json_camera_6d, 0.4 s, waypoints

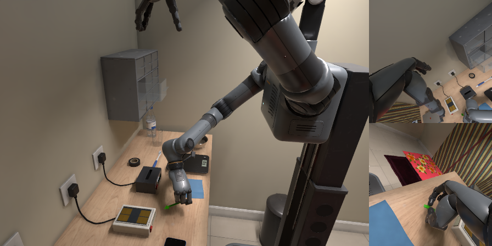R -4 319 893, -3 92 40, 31 38 -87, 0, tips 17 35 108, 24 53 109, 6 44 65, -13 41 58. L -76 -303 694, -2 91 40, 99 7 -12, 96, tips 17 13 122, 29 -106 123, 6 -107 125, -18 -107 121. Camera 1491, 2 -91 -40
{"right": {"position": [-0.004, 0.319, 0.893], "rotation": [0.951, -0.100, 0.293, 0.308, 0.384, -0.870], "gripper": 0.000, "thumb": [0.017, 0.035, 0.108], "index": [0.024, 0.053, 0.109], "middle": [0.006, 0.044, 0.065], "ring": [-0.013, 0.041, 0.058]}, "left": {"position": [-0.076, -0.303, 0.694], "rotation": [0.137, -0.398, 0.907, 0.990, 0.071, -0.118], "gripper": 0.096, "thumb": [0.017, 0.013, 0.122], "index": [0.029, -0.106, 0.123], "middle": [0.006, -0.107, 0.125], "ring": [-0.018, -0.107, 0.121]}}

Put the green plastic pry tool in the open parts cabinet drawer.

{"right": {"position": [-0.005, 0.181, 0.866], "rotation": [0.994, -0.040, 0.103, 0.110, 0.449, -0.887], "gripper": 0.000, "thumb": [0.018, 0.038, 0.106], "index": [0.024, 0.050, 0.107], "middle": [0.006, 0.044, 0.065], "ring": [-0.013, 0.041, 0.058]}, "left": {"position": [-0.076, -0.303, 0.694], "rotation": [0.137, -0.398, 0.907, 0.990, 0.071, -0.118], "gripper": 0.096, "thumb": [0.017, 0.013, 0.122], "index": [0.029, -0.106, 0.123], "middle": [0.006, -0.107, 0.125], "ring": [-0.018, -0.107, 0.121]}}
